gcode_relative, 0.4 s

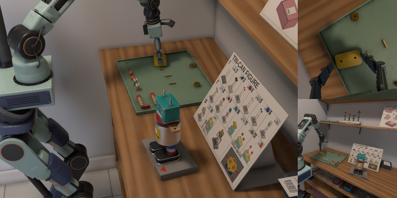R 583 293 48, 15 10 -98, -14 -98 -12, 108. Base. Camera 222 -1551 1012, 14 83 -54, 98 -18 -4

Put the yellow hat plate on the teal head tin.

G91 G1 X0.1 Y0.1 Z-12.7
